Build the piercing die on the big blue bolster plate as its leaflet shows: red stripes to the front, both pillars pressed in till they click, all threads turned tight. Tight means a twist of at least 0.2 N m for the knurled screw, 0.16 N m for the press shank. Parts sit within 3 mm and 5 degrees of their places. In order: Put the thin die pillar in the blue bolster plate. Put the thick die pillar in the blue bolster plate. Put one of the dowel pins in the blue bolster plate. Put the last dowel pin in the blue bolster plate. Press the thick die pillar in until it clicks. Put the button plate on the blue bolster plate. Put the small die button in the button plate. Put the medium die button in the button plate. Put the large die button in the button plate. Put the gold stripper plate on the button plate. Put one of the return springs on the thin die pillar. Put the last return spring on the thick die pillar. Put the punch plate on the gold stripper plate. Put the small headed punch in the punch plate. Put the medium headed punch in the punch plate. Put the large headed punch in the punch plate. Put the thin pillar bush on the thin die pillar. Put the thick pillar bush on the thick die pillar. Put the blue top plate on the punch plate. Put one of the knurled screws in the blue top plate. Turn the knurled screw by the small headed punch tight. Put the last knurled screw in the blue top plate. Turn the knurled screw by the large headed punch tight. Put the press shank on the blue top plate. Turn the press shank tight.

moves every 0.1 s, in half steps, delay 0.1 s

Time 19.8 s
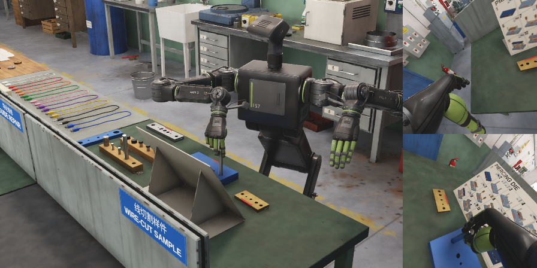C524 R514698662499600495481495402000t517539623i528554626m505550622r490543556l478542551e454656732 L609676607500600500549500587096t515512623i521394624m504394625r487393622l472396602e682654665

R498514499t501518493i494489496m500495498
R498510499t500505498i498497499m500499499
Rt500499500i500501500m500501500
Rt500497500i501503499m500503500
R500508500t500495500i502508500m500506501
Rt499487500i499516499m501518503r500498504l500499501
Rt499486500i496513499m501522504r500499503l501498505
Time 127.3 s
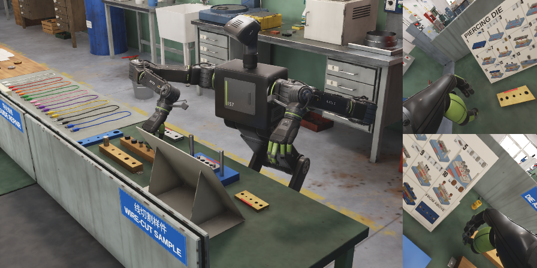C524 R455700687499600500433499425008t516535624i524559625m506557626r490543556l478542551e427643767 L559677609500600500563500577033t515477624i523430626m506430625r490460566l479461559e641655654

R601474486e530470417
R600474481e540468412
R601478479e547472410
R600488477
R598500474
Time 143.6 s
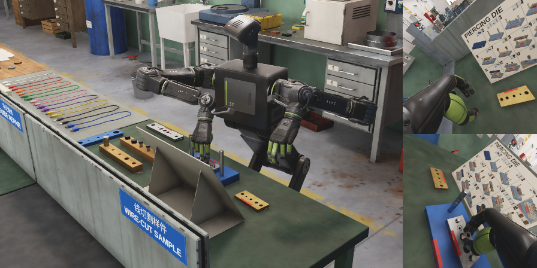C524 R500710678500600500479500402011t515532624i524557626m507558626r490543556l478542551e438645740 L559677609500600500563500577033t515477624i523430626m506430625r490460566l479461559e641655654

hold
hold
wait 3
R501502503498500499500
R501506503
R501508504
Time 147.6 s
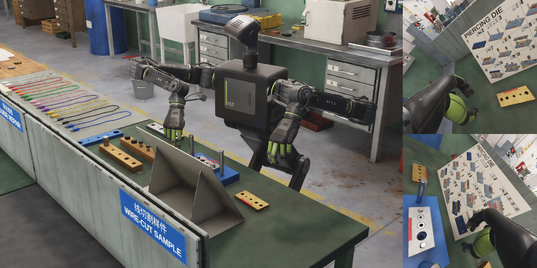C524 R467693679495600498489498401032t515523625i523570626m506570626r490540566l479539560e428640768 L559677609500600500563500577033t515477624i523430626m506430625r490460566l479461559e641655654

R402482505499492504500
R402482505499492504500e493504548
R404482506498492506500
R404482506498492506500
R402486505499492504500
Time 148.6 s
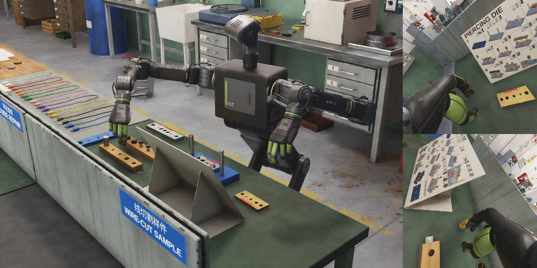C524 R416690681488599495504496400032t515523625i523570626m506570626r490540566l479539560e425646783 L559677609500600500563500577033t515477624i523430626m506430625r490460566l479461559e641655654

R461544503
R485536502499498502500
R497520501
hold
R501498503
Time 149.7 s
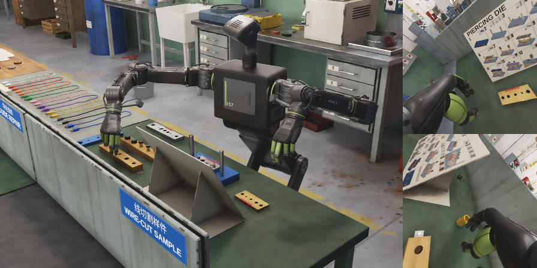C524 R409698674487599493510495401032t515523625i523570626m506570626r490540566l479539560e421651775 L563676608500600500560500580033t515477624i523430626m506430625r490460566l479461559e643655656

B529494552
B524495543
B514497526
R506490510499500502500
hold
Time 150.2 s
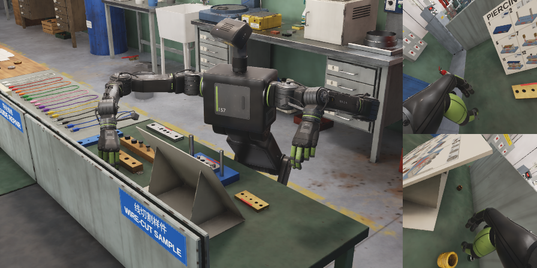C524 R414700641489599492526496404032t515523625i523570626m506570626r490540566l479539560e410651745 L576677601501600501547499589033t515477624i523430626m506430625r490460566l479461559e648655663

hold
hold
hold
hold
R499498502
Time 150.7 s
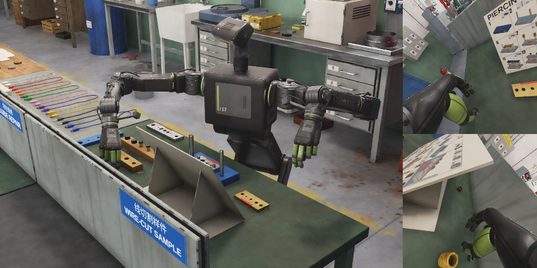C524 R414699642488599492526495404032t515523625i523570626m506570626r490540566l479539560e410651745 L576677602500600500547500589033t515477624i523430626m506430625r490460566l479461559e648655663

hold
hold
hold
R483510497500498500500t500497500i500503500m500503500
R463522493499496502500
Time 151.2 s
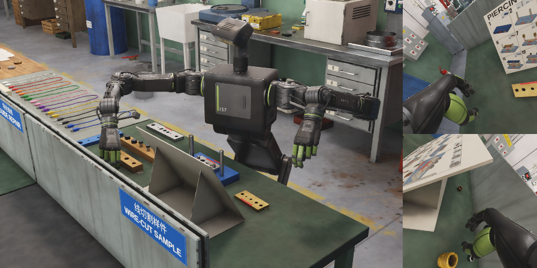C524 R414699642488599492527495404032t515523625i523570626m506570626r490540566l479539560e410651744 L577676602500600500547500589033t515477624i523430626m506430625r490460566l479461559e648655663

R443534491499496502500m500503500
R432540490496494503500
R426544489496494503500
R424544488498494503500
R432540490498494503500
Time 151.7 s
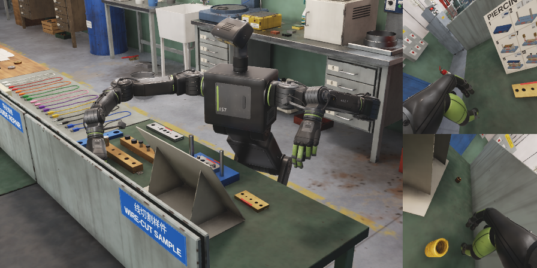C524 R399709639487599490531495405038t515521625i523573626m506573626r490540566l479539560e411658740 L576676602500600500547500589033t515477624i523430626m506430625r490460566l479461559e648655663

R445532492496494503500
R460520494496496503500
R474512497
R488506500
R497500501
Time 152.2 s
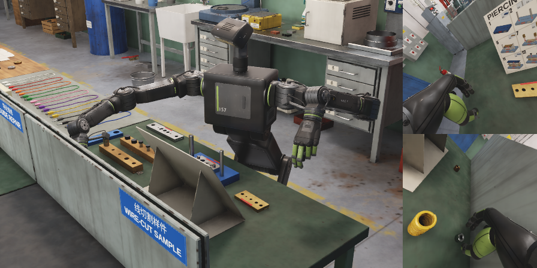C524 R385717637486598488535494407038t515521625i523573626m506573626r490540566l479539560e414664731 L576676602500600500547500589033t515477624i523430626m506430625r490460566l479461559e648655663

hold
hold
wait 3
R503498502
hold
hold
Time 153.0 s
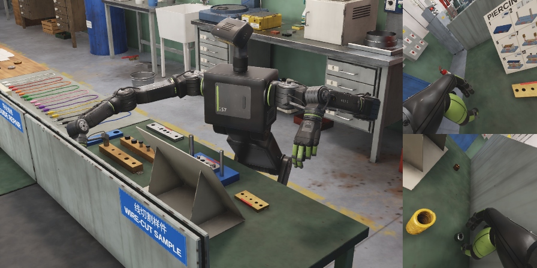C524 R385717637485598488535494406038t515521625i523573626m506573626r490540566l479539560e414664731 L576676602500600500547500589033t515477624i523430626m506430625r490460566l479461559e648655663

hold
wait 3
R499508502
R499518502501498503500
R501526503
R501528503
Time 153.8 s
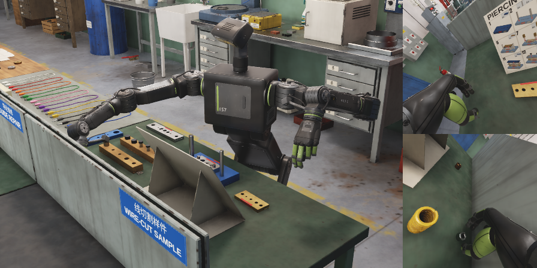C524 R385721637484598488536495407038t515521625i523573626m506573626r490540566l479539560e415666730 L576676602500600500547500589033t515477624i523430626m506430625r490460566l479461559e648655663

R499522502
R499514502
hold
hold
hold
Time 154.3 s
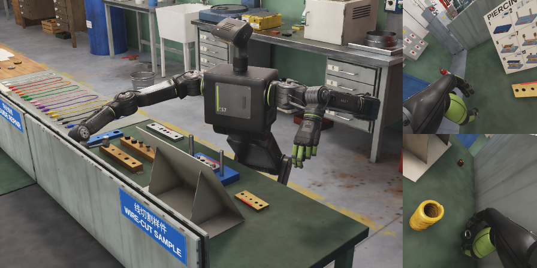C524 R385725637484598488536495407038t515521625i523573626m506573626r490540566l479539560e415668730 L576676602500600500547500589033t515477624i523430626m506430625r490460566l479461559e648655663

Rt500506500i500493500m500494500
hold
Rt500506500i500493500m500494500
Rt500505500i500493500m500494500
Rt500505500i500493500m500494500
Rt500505500i500493500m500494500
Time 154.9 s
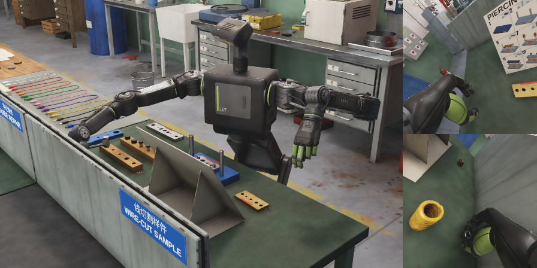C524 R385725637484598488536495407021t515528625i523563626m506565626r490540566l479539560e415668730 L576676602500600500547500589033t515477624i523430626m506430625r490460566l479461559e648655663

Rt500500499i500497499m500494500
Rm500494500
Rt501504499i500496499m500499499
Rt501510499i500494499m500499499r500500499l500501499
Rt501515497i499493498m500498498r500500497l501500497
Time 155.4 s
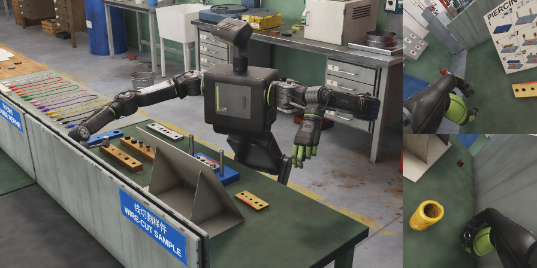C524 R384725637484598488536495407016t515528624i524560626m506559626r490540566l479539560e415668730 L576676602500600500547500589033t515477624i523430626m506430625r490460566l479461559e648655663

Rm500496498l501500497
Rt502512497i498493498r500500497l501500497
Ri498492498r500500497l501500497
Rr500500497
Rm500495498r500500497l500500498
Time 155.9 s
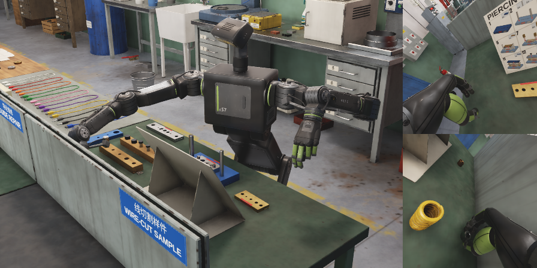C524 R385725637484598488536495407014t514530625i524560626m506560625r490540561l480539555e415668730 L576676602500600500547500589033t515477624i523430626m506430625r490460566l479461559e648655663

hold
R501486503t503513496r500501497l500501498e498488499
R503462504500496500500e496474503
R508432511500492500500i498491497
R515412527500486500500r499501499l500501499
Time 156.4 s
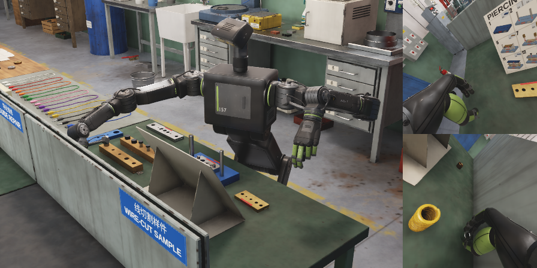C524 R385718637485598488539495408014t514530624i524560626m507559625r491541557l479540552e414664731 L576677602500600500547500589033t515477624i523430626m506430625r490460566l479461559e648656663

R527408542498480499500
R540420559500476500500
R552438570501474498500r500501499l500501499
R562456578501472498500e484486578
R572474581501468498500e489492578
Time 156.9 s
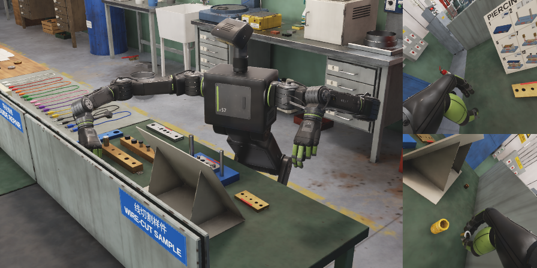C524 R397698653488598484558494419014t514530624i524560626m507559625r490542556l478542551e409657750 L576676602500600500547500588033t515477624i523430626m506430625r490460566l479461559e648655663

R577486579501468498500e493498574
R582496575501468498500e497502567
R586500571501468498500
R592502565501468498500
R595504560501468498500
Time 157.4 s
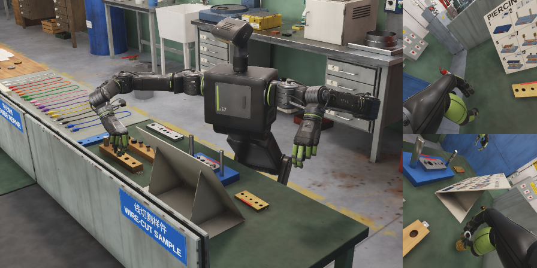C524 R417697671492598482578495437014t514530624i524560626m507559625r490542556l478542551e408656765 L576676602500600500547500589033t515477624i523430626m506430625r490460566l479461559e648655663

R597504552501468498500
R600504546501468498500
R604502539501468498500
R605502533501468498500
R607504525501466498500e497496476 Le500502500
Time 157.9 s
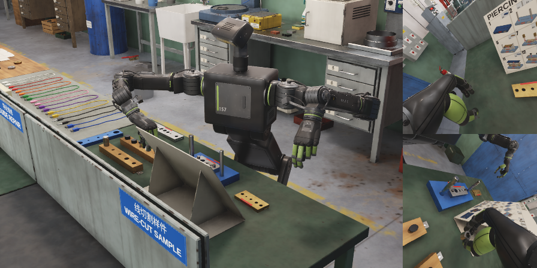C524 R448698684499598480594494466014t514530624i524560626m507559625r490542556l478542551e408658771 L576676602500600500547500589033t515477624i523430626m506430625r490460566l479461559e648655663

R607504518501468498500e496494461
R608504512501468498500e497498443
R606506506501468498500e498498433
R605510501500470500500t504513497r500501500
R605516497500470500500
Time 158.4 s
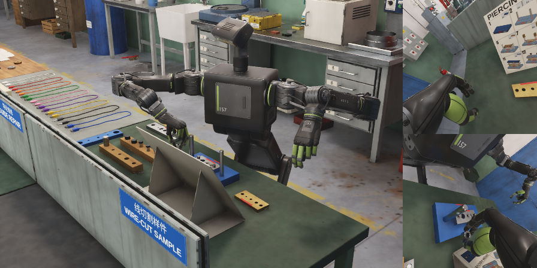C524 R475699686504598481600494493014t514530624i524560626m507559625r490542556l478542551e408657759 L576676602500600500547500589033t515477624i523430626m506430625r490460566l479461559e648655663

R595524493499472497500
R575532493499478497500
R549534495498484499500
R524528497500490500500
R509518500
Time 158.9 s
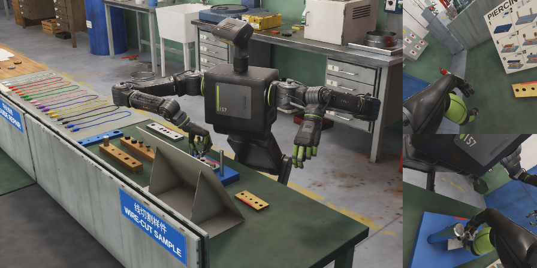C524 R496707684509598483599494514014t516530625i524560626m507559625r490543556l478542551e412660737 L577677602500600500547500589033t515477624i523430626m506430625r490460566l479461559e648655663

hold
R498500503498500499500
hold
hold
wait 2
Rt501513496
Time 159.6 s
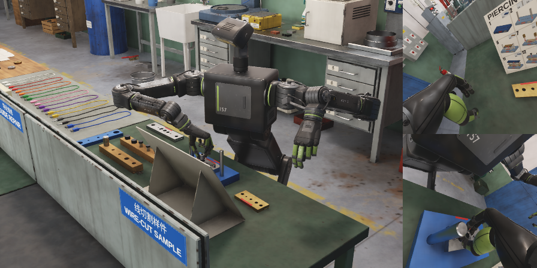C524 R496709684509598482599493515014t516530625i524560626m507559625r490543556l478542551e412662736 L577677602500600500547500589033t515477624i523430626m506430625r490460566l479461559e648655663

hold
hold
hold
hold
hold
R499500502502500501500
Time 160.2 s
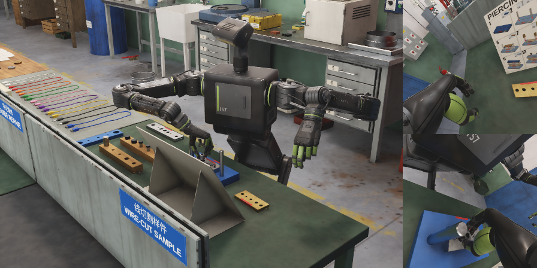C524 R496709684509598482599493515014t515530624i524560626m507559625r490543556l478542551e412662736 L577677602500600500547500589033t515477624i523430626m506430625r490460566l479461559e648655663

R499502502503500502500
R500502500505500503500
R500502500505500503500
R499504502503500502500
R498506503
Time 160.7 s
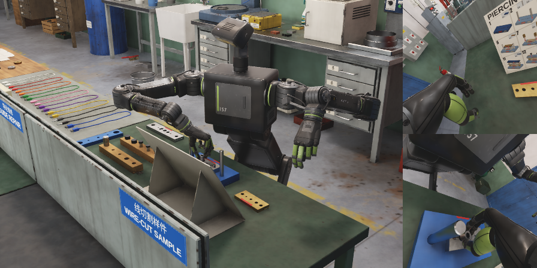C524 R496710684507599487599495514014t515530624i524560626m507559625r490543556l478542551e413662734 L577677602500600500547500589033t515477624i523430626m506430625r490460566l479461559e648655663

R498508503e500498500
R499508502
R499506502
R499498502
hold
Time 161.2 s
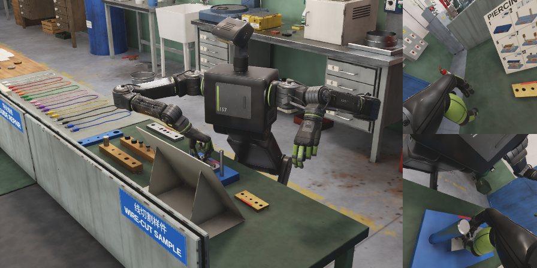C524 R496712684507599487599495515014t514530624i524560626m507559625r490543556l478542551e413662734 L577677602500600500547500589033t515477624i523430626m506430625r490460566l479461559e648655663

Rt503513497
hold
hold
hold
hold
R499500502
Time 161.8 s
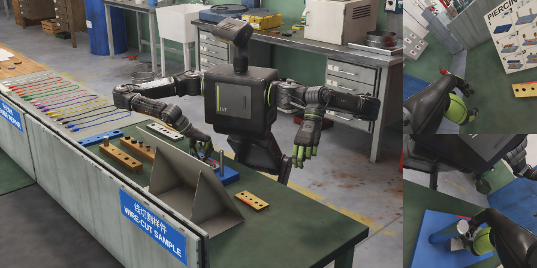C524 R496712684507599487599495514014t515530625i524560626m507559625r490543556l478542551e413662733 L577677602500600500547500589033t515477624i523430626m506430625r490460566l479461559e648655663

R499502502
R499502502
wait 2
Rt502510498i499493498m499497499
Rt501503499i500498499m500499499
Rt500499500i500501500m500501500
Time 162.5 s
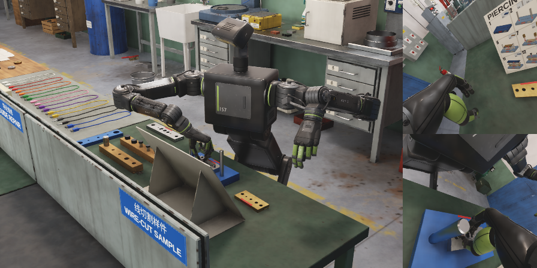C524 R496712684507599487599495514015t515530625i524560626m506559625r490543556l478542551e413662733 L577677602500600500547500589033t515477624i523430626m506430625r490460566l479461559e648655663

Rt500497500i499503500m501503500
Rt500495500i500505500m500505500
Rt500490500i500513499m500512500r500499502l500498504
Rt500495500i500510499m500509500r500498506l500499503
Ri499505499r500499504l501498506
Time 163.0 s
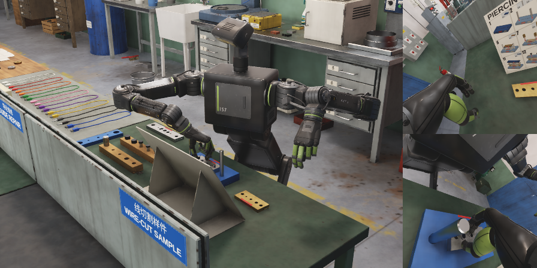C524 R496712684507599487599495514028t515524625i524567626m507566625r490542557l478541552e413662733 L577677602500600500547500589033t515477624i523430626m506430625r490460566l479461559e648655663

Rl501499504
Ri500499500r500500502l500500503
Rl500500502
Rt500501500r500500502l500500502
Rr500500502
Rr500500502
Rr500500502
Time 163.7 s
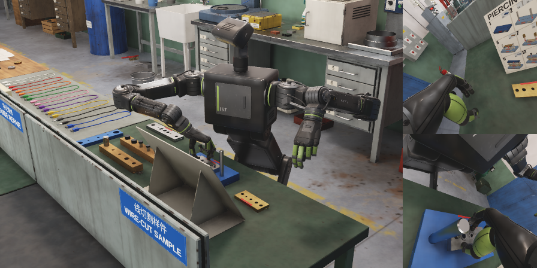C524 R496712684507599487599495514034t515522625i524572625m507571625r490541564l478539559e413662733 L577677602500600500547500589033t515477624i523430626m506430625r490460566l479461559e648655663

R498496503 L497500505t500506500i500494500m500493500
R495478504502502501500r500499501 L484512512500504500500t500518500i500482500m500481500
R488458505502508501500 L470528520500510500500t500520500i500480500m500480500
R472456505500522500500 L455546528500516500500
R457462508500532500500 L442556534500520500500
R447470509502536501500 L437562538500522500500
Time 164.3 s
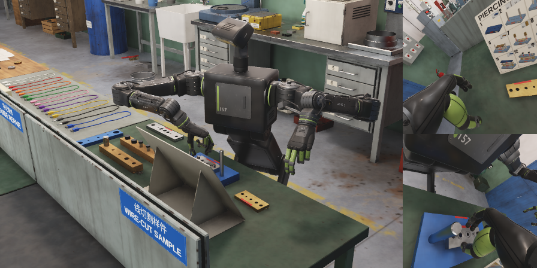C524 R492705684505599487600495503034t515522625i524572625m507571625r490540566l478539559e410658741 L569685606500600501554499584073t515497624i523409626m506409625r490460566l479461559e647656662

R445474508503538499500 L437564538500522500500i500499500
R445476508503538499500 L438566537499520502500
R446478507503538502500 L438566537499520502500
R446480507503538502500e496482562 L438566537500522500500
R446480507503536499500 L439564535500522500500e467518468
